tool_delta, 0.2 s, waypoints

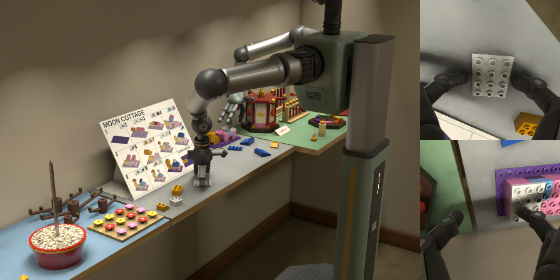R 124 747 2510, -6 99 -8, -59 -11 -80, 72, tips 0 -46 145, 23 103 129, 0 44 146, -23 100 131. L -27 818 1917, 0 100 0, 2 0 -100, 53, tips 0 36 132, 23 -101 131, 0 -34 134, -23 -98 133. Base. Camera 1603, 0 32 95, 100 0 0

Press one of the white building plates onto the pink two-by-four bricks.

R500501493500500500501t500500500i500499501m500500500r500502498 L500500501500500500500t500500500i500498498m500499500r500495495 B500500500
